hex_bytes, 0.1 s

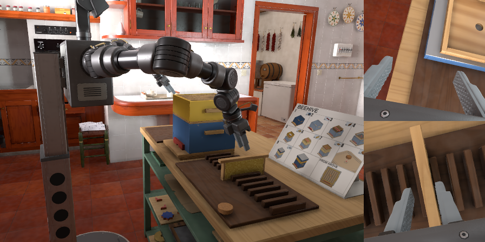R 245 327 978, 39 91 15, 35 0 -94, 31. L -67 219 1789, 59 79 20, 34 -1 -94, 86. Base. Camera 470, 0 23 97, 100 -1 0

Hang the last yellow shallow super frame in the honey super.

7E980282C800800800B78800800800800800800378800800800
